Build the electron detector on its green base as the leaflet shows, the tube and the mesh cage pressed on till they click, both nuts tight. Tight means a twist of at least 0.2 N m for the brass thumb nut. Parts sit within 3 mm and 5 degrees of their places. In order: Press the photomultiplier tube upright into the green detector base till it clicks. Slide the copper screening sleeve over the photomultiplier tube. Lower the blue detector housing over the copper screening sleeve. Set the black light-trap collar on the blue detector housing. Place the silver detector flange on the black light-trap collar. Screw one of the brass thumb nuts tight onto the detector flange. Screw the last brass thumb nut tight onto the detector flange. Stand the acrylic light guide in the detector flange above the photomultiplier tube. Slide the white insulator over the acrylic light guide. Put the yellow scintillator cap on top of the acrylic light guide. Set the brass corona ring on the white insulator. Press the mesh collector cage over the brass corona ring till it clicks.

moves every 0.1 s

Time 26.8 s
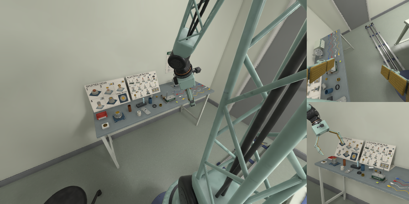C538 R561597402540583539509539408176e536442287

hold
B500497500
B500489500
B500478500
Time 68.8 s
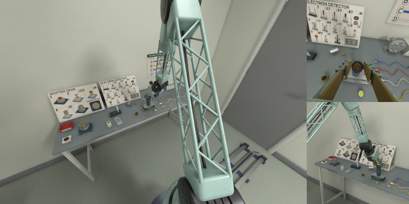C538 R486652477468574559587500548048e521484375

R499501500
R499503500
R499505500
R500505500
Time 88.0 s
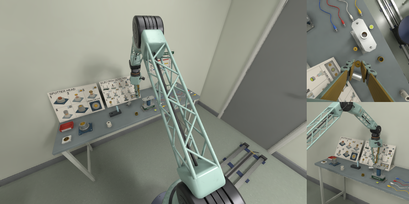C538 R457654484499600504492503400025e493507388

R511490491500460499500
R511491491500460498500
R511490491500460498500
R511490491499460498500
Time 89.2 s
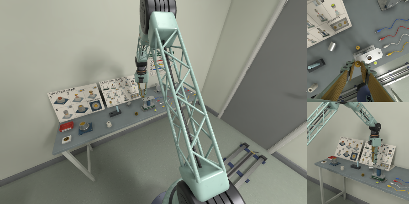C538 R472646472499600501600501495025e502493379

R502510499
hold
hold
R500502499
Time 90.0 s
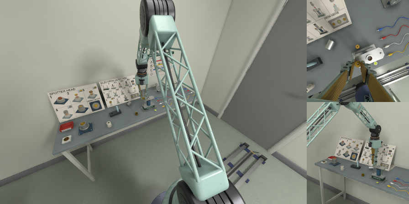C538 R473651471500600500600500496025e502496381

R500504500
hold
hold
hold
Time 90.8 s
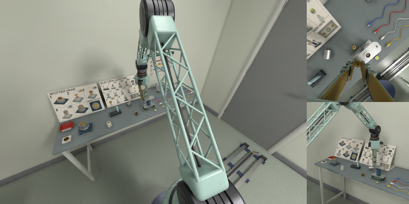C538 R473652471500600501590500457025e501496381

R501501499500543500500
R501501499499543500500
R501501499499543500500
R501501499500543500500
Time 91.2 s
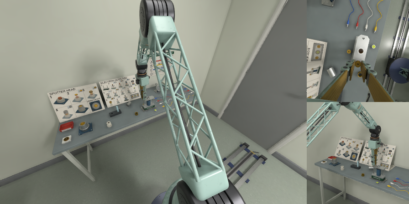C538 R473652471500600500549500413025e501496381

R501501499500543500500
R501501499500543500500
R501501499500543500500
R501501499499543500500
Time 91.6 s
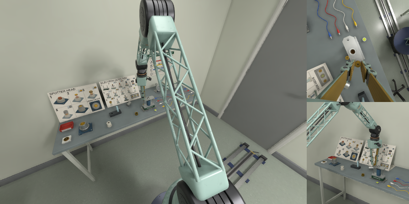C538 R473652471500600500489501401025e501496381

R501501499499544500500
R501501499500544500500
R501501498500543500500
R501500498499543500500
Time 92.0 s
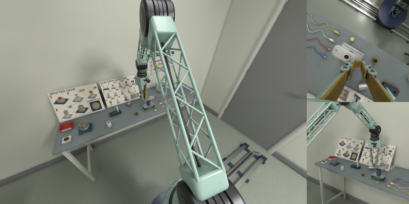C538 R473652471500600501432500426025e502496381

R501500498499543500500
R501500498499543500500
R501500498499543500500
R501500498499543500500
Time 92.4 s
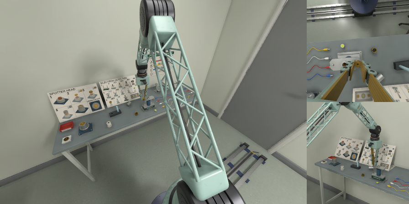C538 R473652471500600500402500480025e502496381

R501500498499543500500
R500500498500543500500
R500500498499543500500
R500500498499543501500
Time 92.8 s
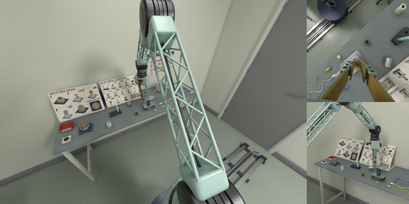C538 R473652472500600501409500541025e501496381

R500500498499543501500
R500500498500543500500
R500500498500543500500
R500500499500542500500
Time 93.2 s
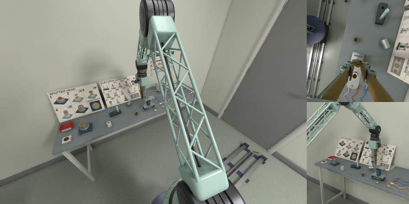C538 R473652471500600501450499587025e501496381

R500500499499541501500
R500500499500542501500
R500500499500542501500
R500500499500542500500
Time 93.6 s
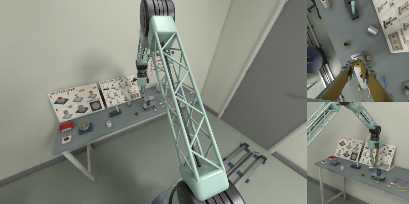C538 R473652471500600501508499600025e502496381

R500500499500542500500
R500500499500541500500
R500500499500541500500
R500500499500541500500
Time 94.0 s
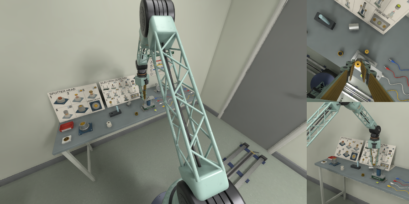C538 R473652471500600501563499578025e502496381

R500500499500536500500
R500500499500521500500
hold
hold
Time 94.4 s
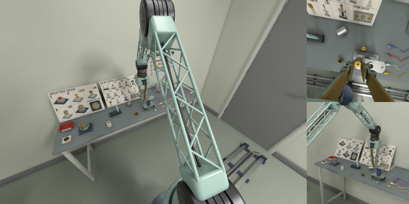C538 R473652471500600501585500552025e501496381

R500500499500500500510
R500500499500500500508
hold
hold
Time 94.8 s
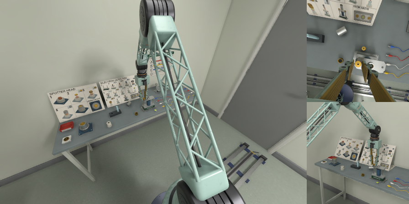C538 R473652471500600501585500552033e501496381

R500500500500499500500
R500500500500488500500
R500500500500471500500
R500500500500461500500
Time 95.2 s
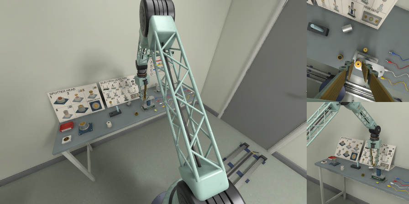C538 R473652471500600501568499573033e501496381

R500500500499458500500
R500500500499458500500
R500500500500459500500
R500500500500459500500
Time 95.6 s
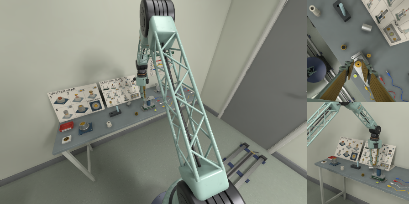C538 R473652471500600500514500599033e502496381

R500500500500459500500
R500500501500459500500
R500499500500459500500
R500500500500459500500
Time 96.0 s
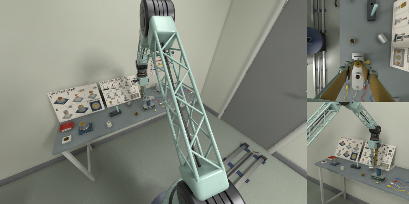C538 R473652471500600500455500589033e502496381

R500501500500458500500
R500500500500459500500
R500499500500459500500
R500500500500459500500
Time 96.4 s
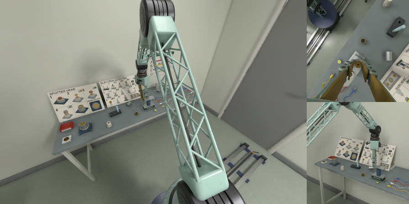C538 R473652471500600500412500548033e502496381

R500500500500458500500
R500500500500458500500
R500500500500459500500
R500500500500459500500
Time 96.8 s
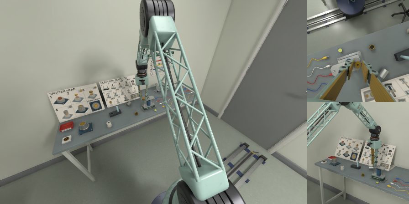C538 R473652471500600500401500488033e502496381

R500500500500459500500
R500500500500459500500
R500500501500459500500
R500500501500459500500
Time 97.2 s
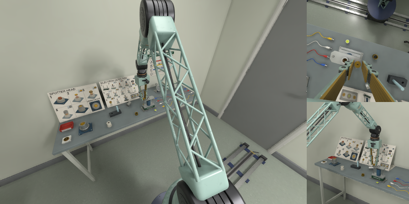C538 R473652471500600500425500434033e502496381

R500500500500459500500
R500500500500458500500
R500500500500458500500
R500500500500459500500
